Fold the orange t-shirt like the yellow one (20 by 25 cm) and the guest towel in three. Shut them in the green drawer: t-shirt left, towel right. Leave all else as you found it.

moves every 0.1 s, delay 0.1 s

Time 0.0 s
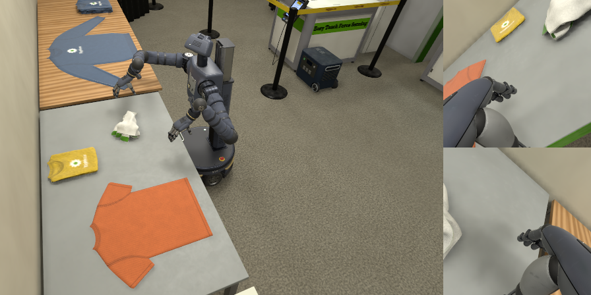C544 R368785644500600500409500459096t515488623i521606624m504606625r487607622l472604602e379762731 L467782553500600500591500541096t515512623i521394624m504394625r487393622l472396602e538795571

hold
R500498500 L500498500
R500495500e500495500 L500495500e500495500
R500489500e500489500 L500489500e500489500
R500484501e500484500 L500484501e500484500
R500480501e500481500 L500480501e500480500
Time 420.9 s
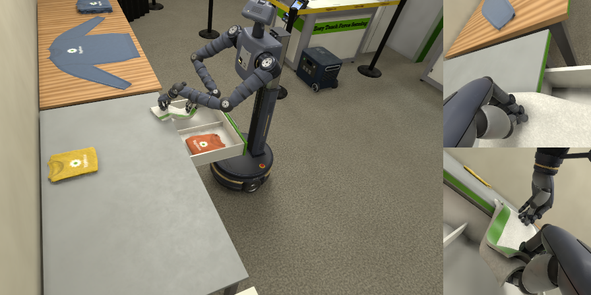C544 R469817655446581476427441467005t515532626i522552626m504552626r487549623l472549609e476761738 L433803641500600501590500456000t514446620i522453624m504449625r488453622l473451609e529761604

R505506502501500497500
R506507502502500496500e500500498
R507508502502500496500
R508509502501500496500
R509511503502500495500
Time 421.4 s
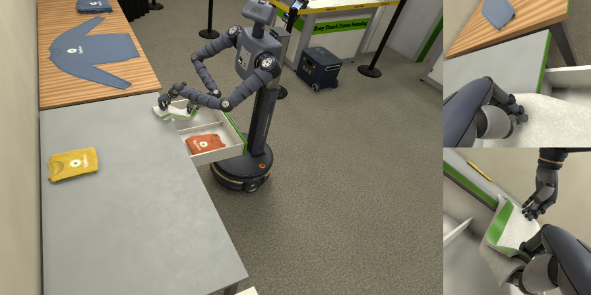C544 R472820656450583478424445466005t515532626i522552626m504552626r487549623l472549609e476761738 L433803641500600501590500456000t514446620i522454624m504449625r488453622l473451609e529761604

R508511503502500495500
R508510502502499495500
R508511502502499495500
R508511503502500495500
R507511503502500495500
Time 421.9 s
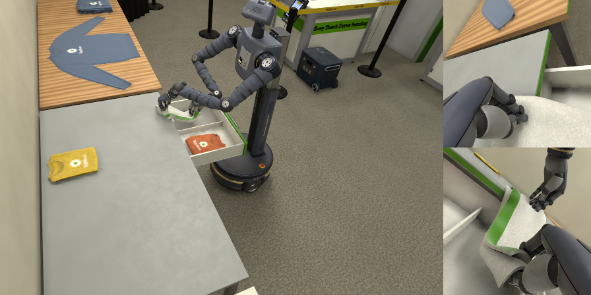C544 R475826657456588480420452464005t515532626i522552626m504552626r487549622l472549609e478763739 L433803641500600501590500456000t514446620i522453624m504449625r488453622l473451609e529761604

R507510502502500495500
R506509502502500496500e500500498
R505508502502500496500 L499502499
R504506502
R502504501501500498500
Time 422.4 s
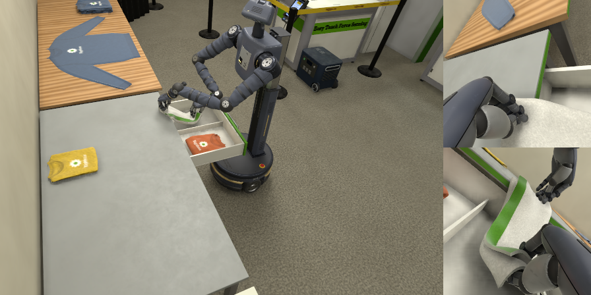C544 R478829658461590482417457464005t515532626i522552626m504552626r487549622l472549609e478764738 L433803642500600501590500456000t514446620i522453624m504449625r488454621l473451609e529761604

R502503501
hold
hold
R503503502501500498500
R505504503
R507506504502499497500
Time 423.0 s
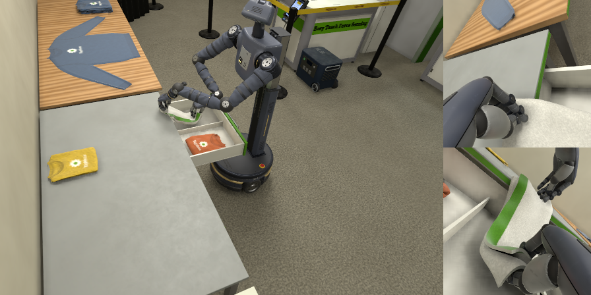C544 R479830658462591483417459463005t515532626i522552626m504552626r487549622l472549609e479764738 L433803642500600501590500456000t514446620i522453624m504449625r488453622l473451609e529761604

R509507505502499496500
R510506506502500495500
R512506506502500495500
R512505506502500495500
R511504507502500495500
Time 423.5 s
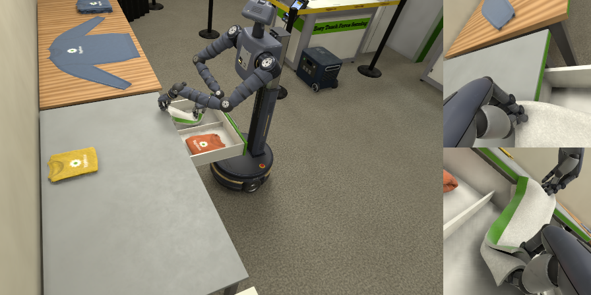C544 R484832661468594485415465462005t515531626i522552626m504552626r487549622l472549609e480765740 L433803641500600501590500456000t514446620i522454624m504449625r488453622l473451609e529761604

R511504507503500495500e499499502
R510504507503500495500e499499501
R509504506502500495500e500500503
R509504506502500495500e501500504
R507504506502500496500e501500503 Lr500496500l500498500
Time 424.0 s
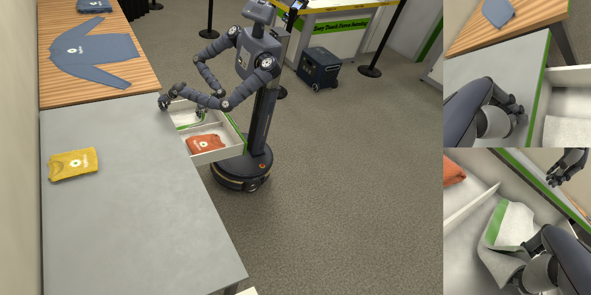C544 R489834664476596489412473461005t515531626i522552626m504551625r488548622l472549609e480765741 L433803641500600501590500456000t514446620i522453624m504449625r488453622l473451609e529761604

R505504505e500501502 Ll500496500
R503504503501500498500
Lt504484491i497512495
Lt502492495i498507497m501506497
Lt501500499i500503499m500504498
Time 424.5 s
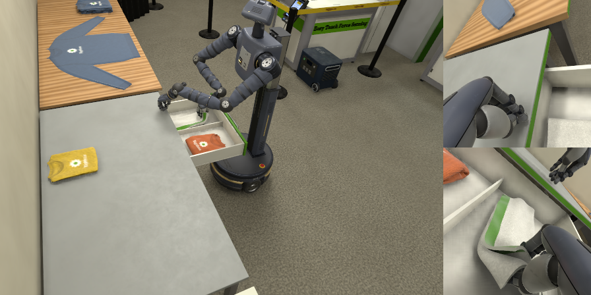C544 R491834665478597490411476460005t515531626i522552626m504551625r488548622l472549609e480765742 L433803641500600501590501456000t514446620i522452625m503448625r488449622l473447609e529761604

Lt500508502i501499501m500502500
Lt499508502m500501500
Lt499507501i501498501
hold
L500499500t498507501i501497501l500499500
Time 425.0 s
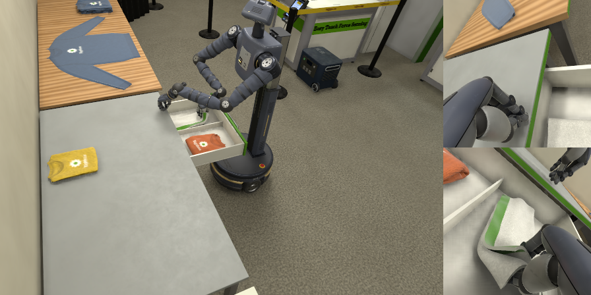C544 R491834665478597490411476460005t515531626i522552626m504551625r488548622l472549609e480765742 L433803641500600501590501456000t514449619i523452625m503449625r488449622l473447609e529761604

R501503501 L500498500t498510502i501494501m500497500r499498500l500497500
R502504501501500499500t502529489i497487494m500494497r500500499l500501500 L500497500t497514502i502490502m499494500r499494500l500495500
R503504502501500498500t501520494i498494497m500499499r500504500l499504500 L500496500t497515503i503488503m499493501r500494500l500495500
R503504502501500498500t501507497i500507500m500506500r500510500l500507500 L501495499t497516503m499492502r500494500l500495500
R503503502501500498500t501503498i501507499m500507500r500510500l501509500 L501494498t500508502i501493502m501496501
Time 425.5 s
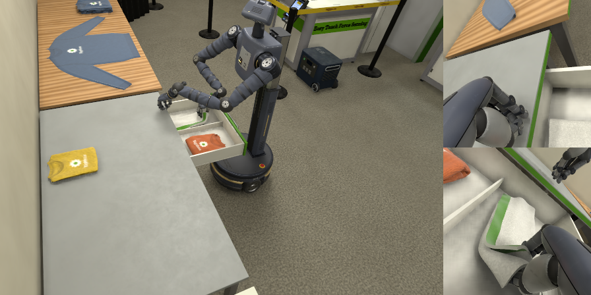C544 R492834666480597491411477460006t514532626i520554626m504553625r488550622l472551609e480765742 L433802641500600501590501456002t511462621i525446627m502444625r487443622l473442609e529761603

R503503502501500498500t501500499i501507499m500509501r500509499l501510500 L501493498499501499500t501504501i500492502m501496500r500497500l499496500
R502502502501500498500t500499499i500505499m500508501r500507500l500508500 L502493497t502502501i500492501
R502501501501500498500t500497499i500506499m500509501r500506500l500507500 L503493497t502502501i499495499m501497499r500497500l500497500
R503500501501501497500t500496499m500508501l500505500 L503493496i499497499m501498500l500498500
R503500501501501497500t500495501i500506500m500509501r500505500l500506500 L503493496t501502501i499495499m500497500r500497500l500497500
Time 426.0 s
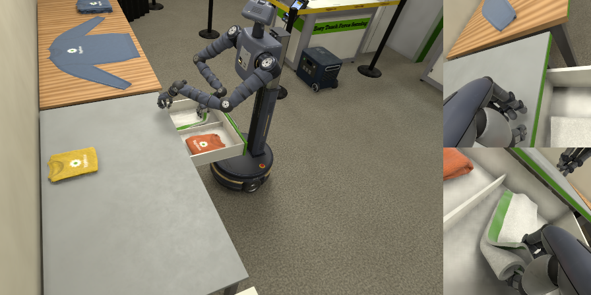C544 R494835667483598492410481460019t515531624i521565625m504564625r488564621l472565609e480765743 L434798640500600500589499455015t513468622i524439628m504439625r487439622l473437609e529760602

R502501501501500498500m500507501l500504500 L503493495i498498499m500498500
R502501501501500498500t500496500i500505500m500508500r500505500l500505500 L504493495t501502501i498498499m500497500r500497500l500497500e503502498
R502500501501500497500t500497500m500507500 L504493495
R503500501502500497500t500495500i500505500m500508500r500505500l500505500 L504494495t502503501i499498499m500497500r500497500l500497500
R503500501502500497500 L505494494t501502501
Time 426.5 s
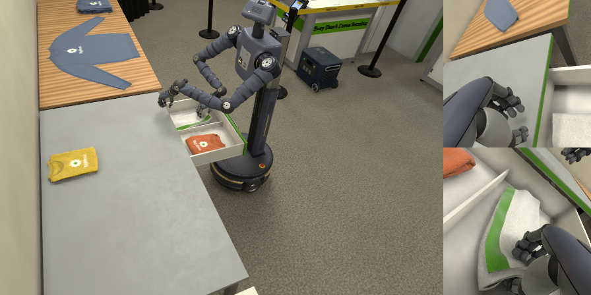C544 R495835668488599494409487460034t515524624i521573625m504574625r488570621l472572609e480765743 L436795637500600500589500455022t514471624i522435626m504435625r487435622l473433609e530760600

R503500501501500497500t500494500i500506500m500507500r500505500l500505500 L506493493t501503501i499497500m500497500r500497500l500497500e505503496
R502500501501500497500 L508493492t500502500i500498500e507505496
R502500501502500496500t500494500i499506500m499507500r500506500l500506500 L510494491t500503500i500497500m500497500r500497500l500497500e508505495
R502499502502500496500r500504500 L510493490e508504493
R503499502502500496500t500494500i499505500m500507501r500506500l500505500 L511493489500499500500t500503500i500497500m500497500r500497500l500497500e509504492
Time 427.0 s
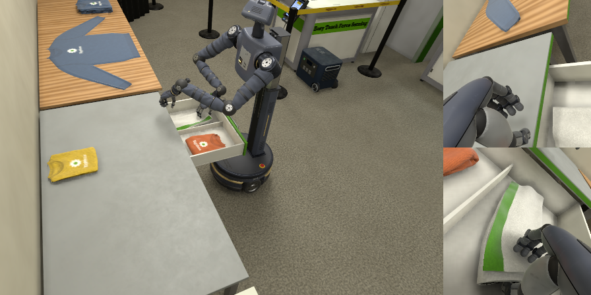C544 R497835668494600497409493460051t515517625i521582625m504583625r487578621l472580609e480765744 L440791633500600500589500455030t515475624i521431626m504431625r487430622l473428609e533762597

R503499501502500496500i500503500 L512494489e510504492
R502499501501500497500t500495500i500504500m500505500r500505500l501504500 L513494488t500503500i500497500m500498500r500497500l500497500e510504492
R501499501501500497500l500503500 L513494487e510504491
R501499501502500496500t501496500i501503500m500504500r500504500l500504500 L513495487t500503500i500497500m500498500r500497500l500497500e511503491
R501499500m501502500l500502500 L513494487m500498500e511502491
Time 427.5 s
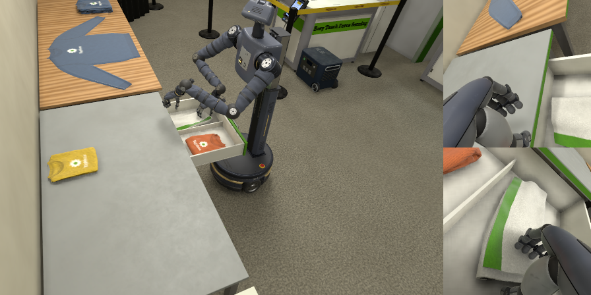C544 R498834669500600500409500460064t514510625i520588625m504589625r487585621l472586609e479764744 L447788627500600500590500456037t515479624i521427626m504428625r487427622l473425609e539764592

R501499500501500497500t500497500r500502500l500502500 L514494487t500503500i500498500m500497500r500498500l500498500
R501499500 L514495488
R501498500501500498500t500498500m500501501r500501500l500501500 L514495487i500498500m500498500r500498500l500498500
R500498500501500498500i500500501m500500501r500501500 L515495487
R500497499r500502500l500501500 L516496486t501502500i500498500m500499500
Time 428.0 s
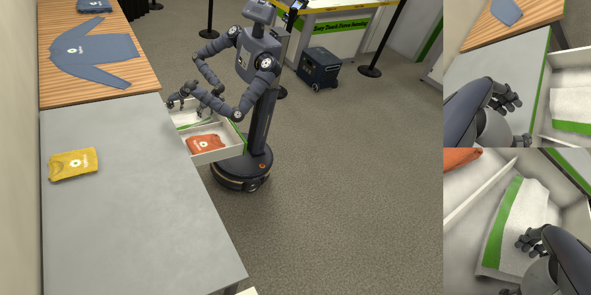C544 R499833669504600502409505460069t515506625i521590625m504591625r487587621l472589609e478762744 L454785620500600500590500456043t514482624i521424626m504424625r487423622l473421609e545765587

R500496500501500498500i500498500m500499500r500501500 L516496486r500499500l500499500e513508497
R500495500t500499500i500499500r500501500l500501499 L517496486t500502500m500498500r500498500l500499500e513510500
R499494500m500498500 L518496486t500501500r500499500
R499493500500500499500t500499500r500501500l500502499 L518496485t500501500i500499500r500498500l500498500
R499493499 L519496485t500501500r500499500
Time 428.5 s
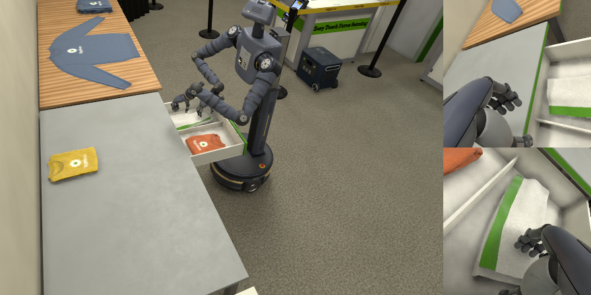C544 R499831669506600503409507460069t515505625i521589626m504590626r487589621l473587610e477761745 L463782612500600500590500456047t515484624i521423626m504422626r487422622l473420609e552768584

R499493499501500499500t500499500 L519496484t500502500i500498500m500499500r500499500
R500493500501500499500l499504499e496494498 L519497485
R500492500 L519497485t500502500i500498500m500498500r500498500l500499500
R499492500 L519497486
R499492500 L518497486t500502500i500498500m500498500l500498500
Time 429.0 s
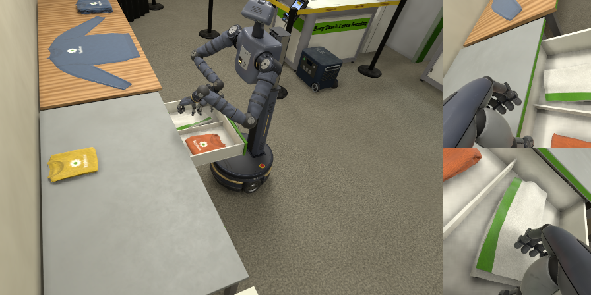C544 R499827669508600504409509460069t515505625i521589626m504589626r487589621l472591609e476759744 L473781604500600500590500456051t515486624i521420626m504420626r487420622l473418609e562768578

R499491500 L518497486t500501500
R498490499 L518498486t500502500r500498500l500498500
R497489499 L519498487t500501500i500499500m500499500
R497488499499500501500 L519498487t500502500i500498500m500498500
R496487498 L519498487l500499500
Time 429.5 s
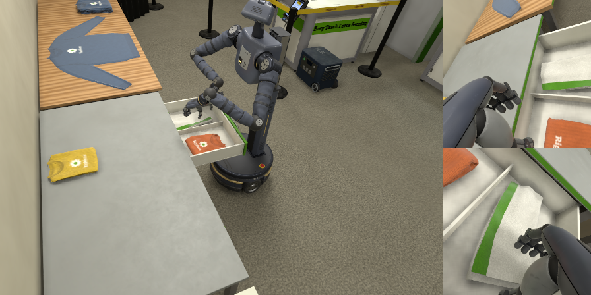C544 R497822669508600504409509460069t515505625i521589626m504589626r487589621l472591609e474757745 L483779597500600500590500456055t515488625i521418626m504418625r487417622l473415609e572767573

R495486498499500502500 L518497487t500502500r500498500
R494485498e494492497 L519498487i500499500
R494485498499500502500e493491497 L519498487i500498500m500498500l500499500
R494485498499499503500e495493498 L518498487t500501500
R495486498499500503500e497495499 L516498489t500501500r500499500l500498500
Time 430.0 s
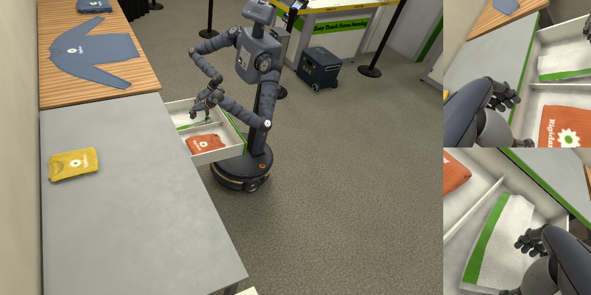C544 R495814667504600502409505459069t515505625i521589626m504589626r487589621l472591609e472754744 L493778590500600500590500456059t515490625i521416626m504416625r487416622l473413609e583765570

R495487498499500502500 L514499491t500501500
R496489498499500501500 L512499492t500501500i500499500r500499500
R496492499500500502500 L510500494
R497495500 L506500496
R499497500
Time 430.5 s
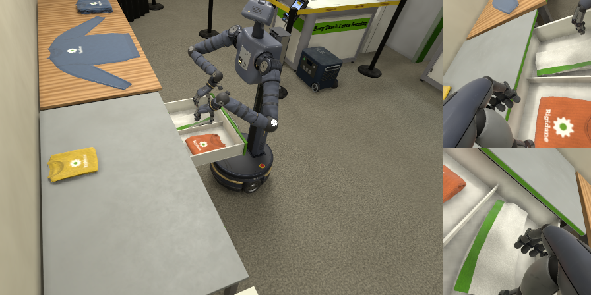C544 R492808667500600501409501459069t515505625i521589626m504589626r487589621l472591609e470752744 L500778586500600500590500456062t515491625i521415626m504415625r487415622l473412609e591763568

hold
L500500500500499500500
hold
hold
R498500498499498500500
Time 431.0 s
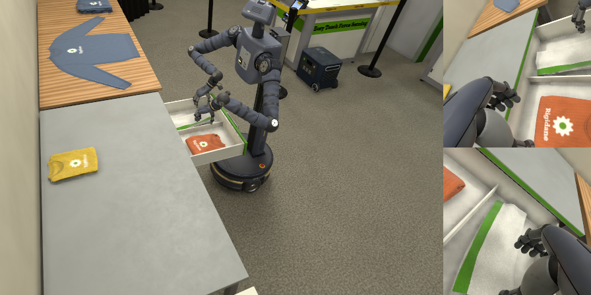C544 R492808667500600501409501459069t515505625i521589626m504589626r487589621l472591609e470751744 L500778585500600500590500457062t515491625i521414626m504415625r487415622l473412609e592763568

R495499497499495500500i500501500r500499500l500499500
R492499496500492500500t500504500i500498500m500499500
R491499495500490500500t500502500m500498500r500498500l500499500
R490499494500489500500t500505500
R488498493500487500500t500501500i500498500m500498500r500498500l500498501
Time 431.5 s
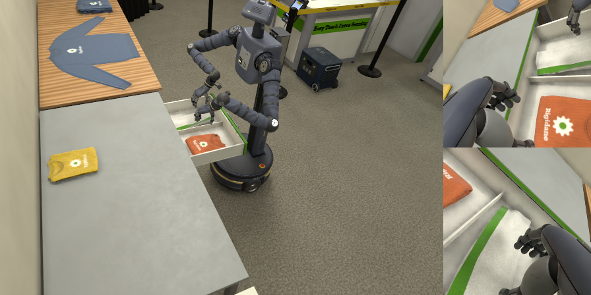C544 R488807664500600500415500448066t515507625i521587626m504588626r487588621l472590609e469748746 L500778585500600500590500457062t515491625i521414626m504415625r487415622l473412609e592763568

R487498492499486500500t500504500e493482508
R487499492499485500500t500501500i500498500m500498500r500498500l500498500
R487499492499485500500t500504500i500498500
R487499492499485500500t500501500i500498500m500497500r500498500l500499500
R486500492500485500500t500503500m500498500l500499500
